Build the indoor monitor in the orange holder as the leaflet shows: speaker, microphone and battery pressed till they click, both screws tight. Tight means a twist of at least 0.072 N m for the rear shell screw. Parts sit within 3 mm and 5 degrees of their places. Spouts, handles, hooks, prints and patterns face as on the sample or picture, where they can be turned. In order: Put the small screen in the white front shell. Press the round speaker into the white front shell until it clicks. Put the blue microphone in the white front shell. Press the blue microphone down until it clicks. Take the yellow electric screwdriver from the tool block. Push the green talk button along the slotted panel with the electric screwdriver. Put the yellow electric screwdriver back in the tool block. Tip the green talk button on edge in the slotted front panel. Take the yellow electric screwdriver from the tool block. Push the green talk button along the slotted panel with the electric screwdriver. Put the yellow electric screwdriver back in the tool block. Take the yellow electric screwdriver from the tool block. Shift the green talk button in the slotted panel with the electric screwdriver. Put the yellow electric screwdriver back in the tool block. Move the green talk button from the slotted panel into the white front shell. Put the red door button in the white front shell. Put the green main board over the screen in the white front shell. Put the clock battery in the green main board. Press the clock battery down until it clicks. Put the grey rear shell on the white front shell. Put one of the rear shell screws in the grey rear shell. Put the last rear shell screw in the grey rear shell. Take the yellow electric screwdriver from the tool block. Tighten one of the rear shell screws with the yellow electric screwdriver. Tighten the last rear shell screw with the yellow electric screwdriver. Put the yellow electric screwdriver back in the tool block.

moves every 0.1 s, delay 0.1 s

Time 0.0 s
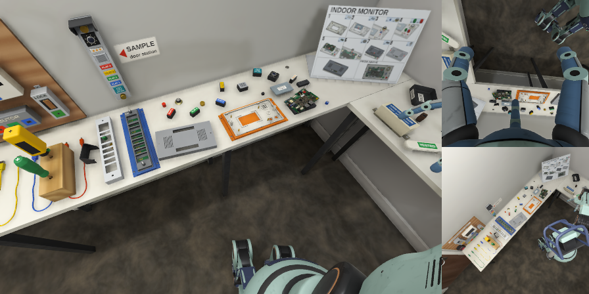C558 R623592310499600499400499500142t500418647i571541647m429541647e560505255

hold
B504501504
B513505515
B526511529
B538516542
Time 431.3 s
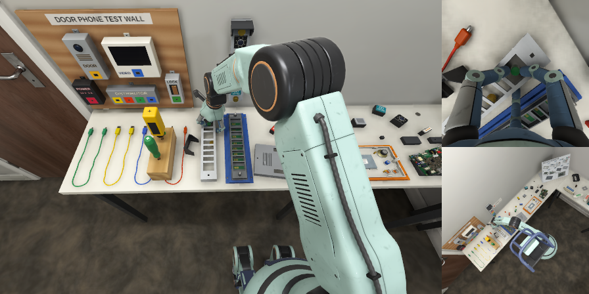C558 R489663378486598513595510530034t500481645i515508644m467521646e524547307

hold
R498504501499500499500
hold
hold
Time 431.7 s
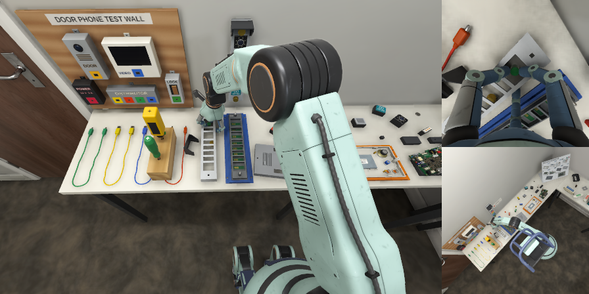C558 R488664378488598513595508529032t500481645i514508644m468521646e524548308

R499504501
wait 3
R499504501499500500500
R499505501
R499506501499500499500
hold
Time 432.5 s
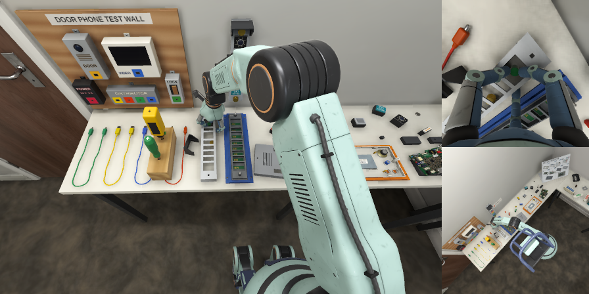C558 R489664378488599512595508530031t500481645i513507643m468520646e523548308

hold
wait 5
R499504501
R499503501499500501500
R499501501
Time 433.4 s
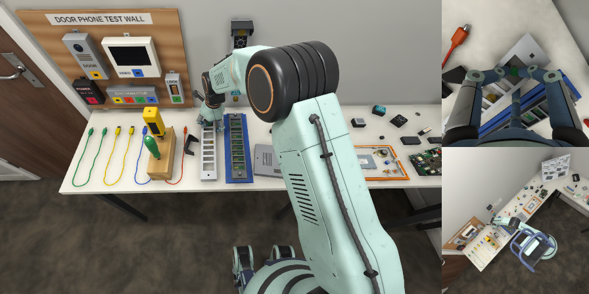C558 R489664378489599512595507530031t500481645i513507643m468520646e523548308

R499500501500500501500
R499499501
R499498500501501501500
R499498500
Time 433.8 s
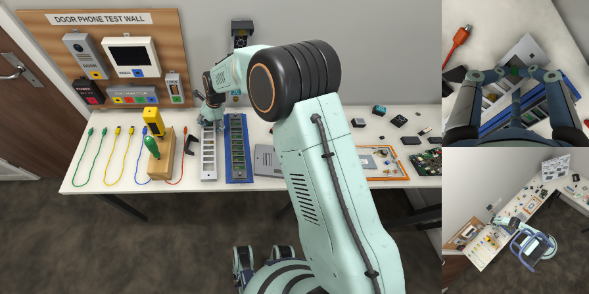C558 R489664378487598512595508530032t500481645i514508644m468520646e524548308

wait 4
Rt500501500i500501500m504495499
Ri499500500m505495499
Rt500502500m506494499
Ri499499500
Rt500502499i499499500m506494498
hold
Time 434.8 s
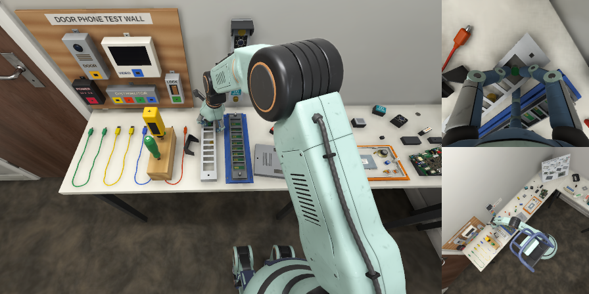C558 R489663378487598513595509529031t500483645i514508644m468520647e524547307

Rt500501500i499500500
hold
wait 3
Rt500499500m505495499
Ri501501500
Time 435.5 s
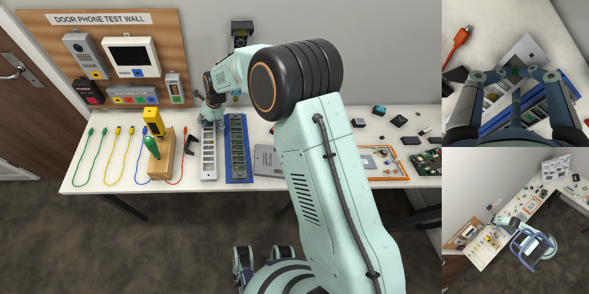C558 R489663378487598513595509529030t500484645i514508644m468520647e524547307

Rm504496499
Ri501501501
Rt500499501i501501501m504496499
Rm503496499
Rt500499500
Ri501501500
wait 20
Rt500501500i499500500m505495499
Rm506494498
Rt500502499i498499499
Rm506494498
hold
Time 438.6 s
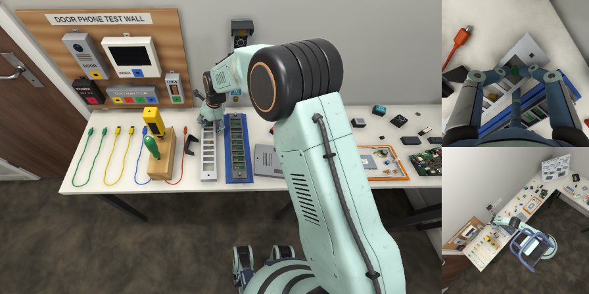C558 R489663378487598513595509529030t500484645i514508644m468521647e524547307

Ri499500500
hold
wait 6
R498499500
hold
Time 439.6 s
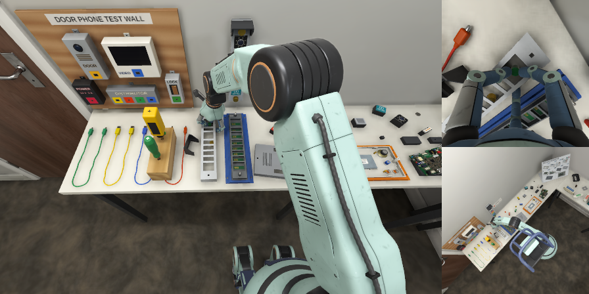C558 R489663378487598513595509529030t500484644i513508644m468520647e524547307

hold
R498500500
R497500500
hold
hold
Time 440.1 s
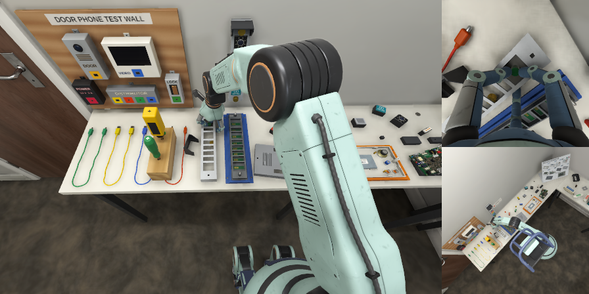C558 R488663378487598513595509529030t500484644i513508644m468522647e524547307

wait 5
Rt500500501i501500501
Rt500499501m505494499
Rm504494499
Ri501501500
hold
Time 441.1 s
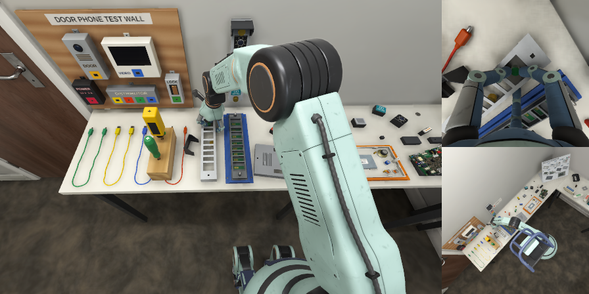C558 R488663378487598513595509529031t500484645i514508645m468522647e524547307

Ri501501500m504494499
Rt500499500
hold
hold
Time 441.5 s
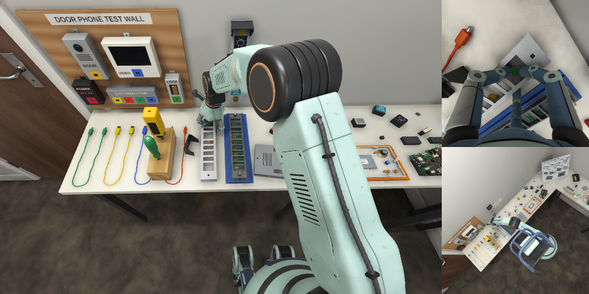C558 R488663378487598513595509529033t500483645i514509645m468522647e524547307

hold
hold
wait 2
R498500500499500501500
R498501500
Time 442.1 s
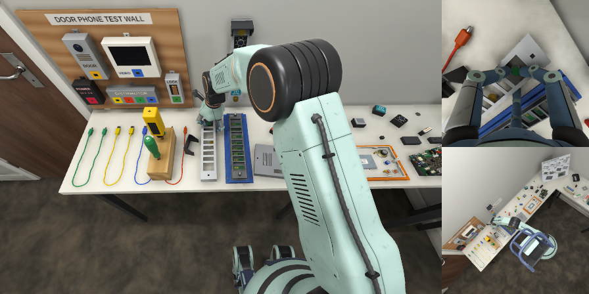C558 R488663378487598512595509530033t500482645i515509645m468522647e524547307

R499502500499500501500
R499502500499500501500i501500501
Rm503494499
hold
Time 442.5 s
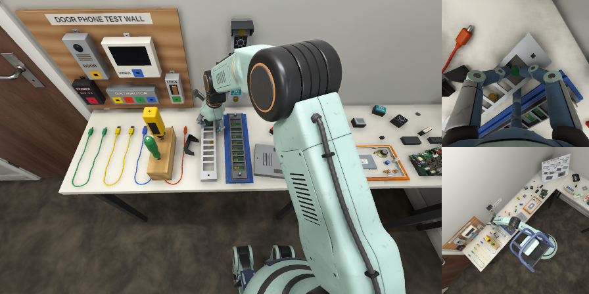C558 R488664378486598511595510530032t500482645i514508645m469522647e524548308

hold
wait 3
Rt500502500i499500500m505493499
Ri499499499m506493498
hold
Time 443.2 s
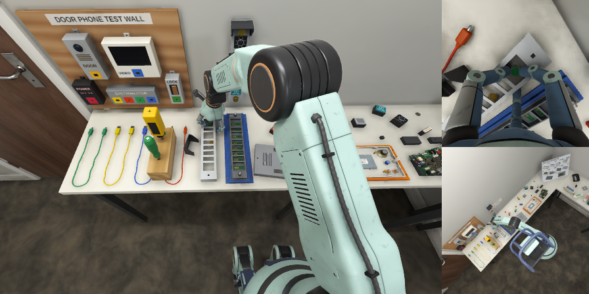C558 R488664377486598511595510530031t500483645i514508645m469522647e524548308

hold
Rt500501499m505493499
R498501501
hold
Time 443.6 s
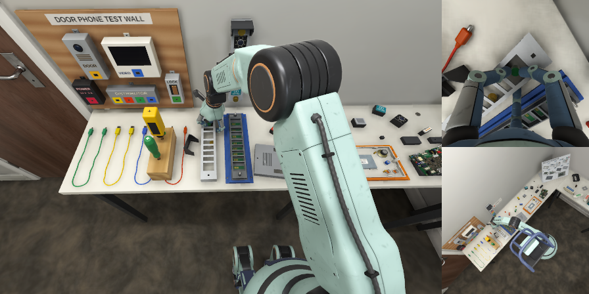C558 R488664377486598511595510530030t500484645i513508644m469522646e524548308

hold
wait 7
Rt500502499i498499500m507492498
hold
hold
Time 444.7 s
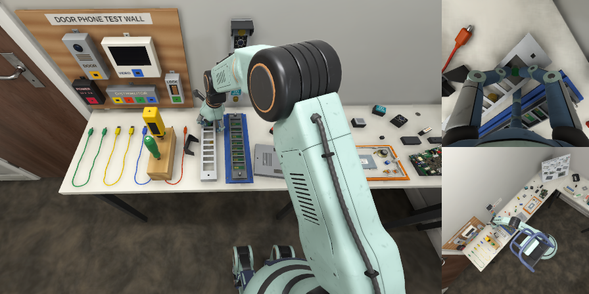C558 R488664378486598511595510530030t500484645i513508644m469522646e524548308

hold
Ri499498499
hold
hold
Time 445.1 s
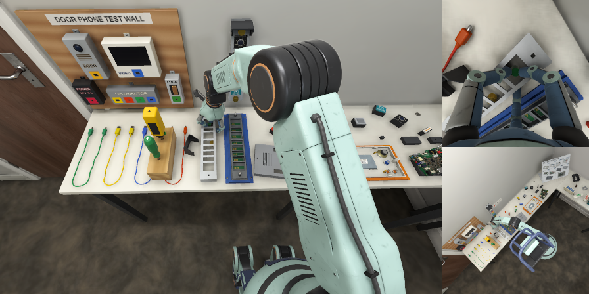C558 R488664378486598511595510530029t500484645i513508644m469522646e524548308

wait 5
R498500501
R498499501
R498498501
R498498500
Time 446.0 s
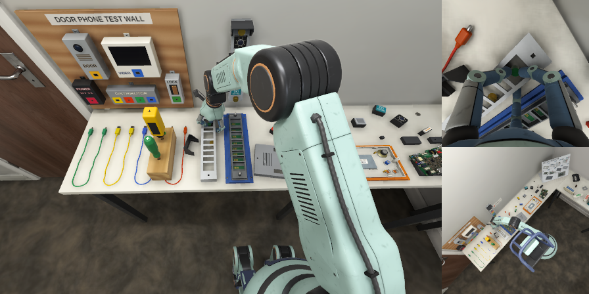C558 R488663377486598511595510530030t500484645i513508644m469522646e524548308

R498498500m508491498
R498498501
R498498501i499500500
Rt500501500i498499500m507492498
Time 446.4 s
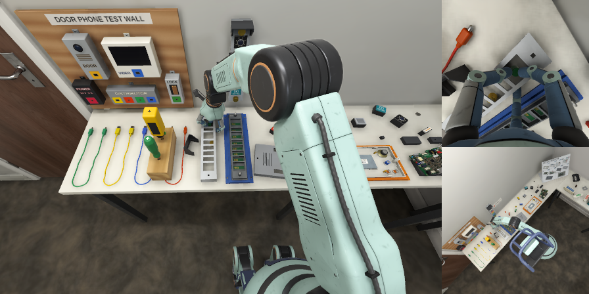C558 R488663377486598511595510530029t500485644i513507644m469522647e524548308

hold
hold
R498499501499501500500
Rm508491497
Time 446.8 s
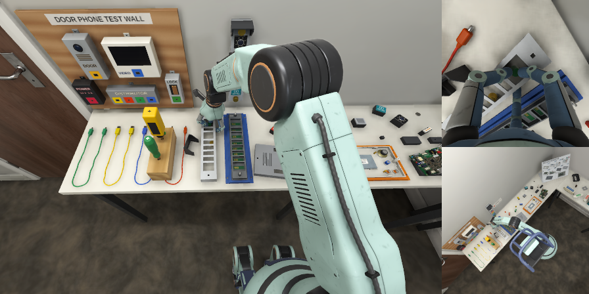C558 R488663377486598511595510530028t500485644i512507644m469522647e524548308

hold
hold
hold
hold
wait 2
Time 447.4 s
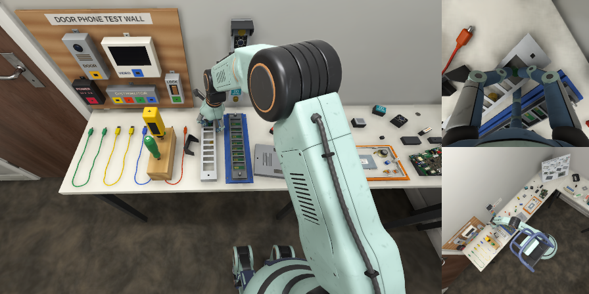C558 R488663378486598510595511529028t500485644i512507644m469522647e524548308

hold
hold
Ri499500499
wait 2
Ri499499499
hold
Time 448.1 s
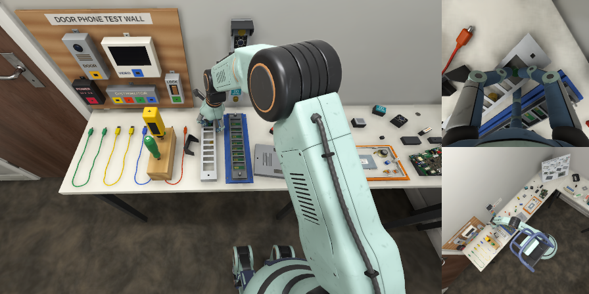C558 R488663377486598510595511529028t500486644i512507644m469522647e524548308

hold
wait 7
R498499500i500499500m507492498
Rt500499500i501500500m506492498
R498500500i502501501m505493499
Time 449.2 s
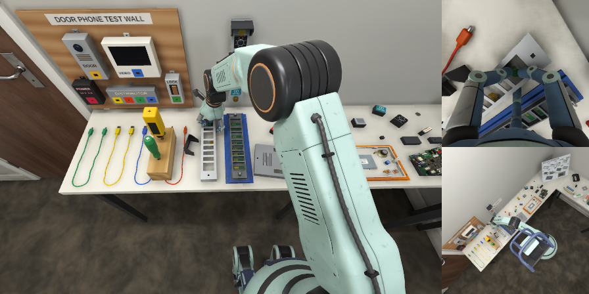C558 R488663377486598510595511529028t500485644i512507644m469522647e524548308

R498501500t500498501i502501501m504493499
R498501500
Rm503494499
R498501500i501501501
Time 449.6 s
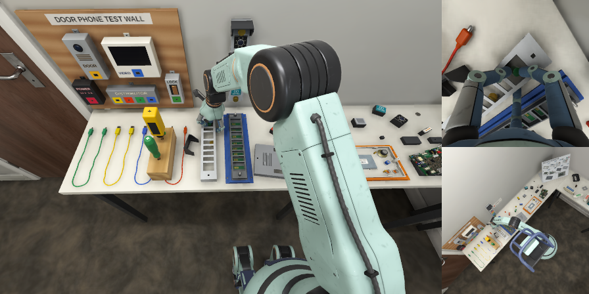C558 R488663377486599510595510529031t500484645i514508645m469522647e524548308

Rt500499500
hold
hold
Ri501501500
hold
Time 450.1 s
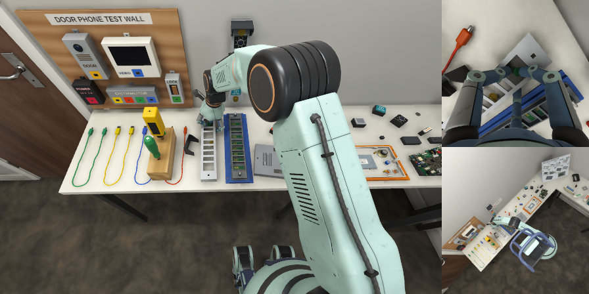C558 R488663377486599510595510529032t500483645i514508645m469523647e524548308

hold
hold
hold
R498499500
R498496500
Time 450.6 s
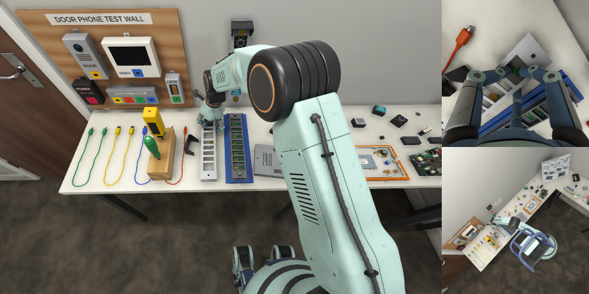C558 R488663377486599510595510529032t500483645i514509645m469523647e524548308

R499494500
R499493500
R499491499
R500490499t500499501i501500501m503494499
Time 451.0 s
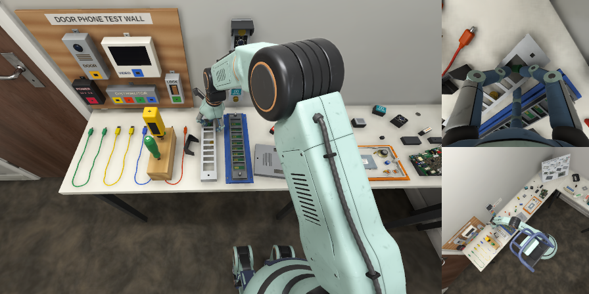C558 R488661377486598510595511529033t500483645i515509645m468523647e525546307

R500490499t500490502i509505502m499497499
R500490499500500500500t500474503i523513503m490502500
R500490499t500466501i531517501m483507500
R501492499t500473499i525514500m485507500
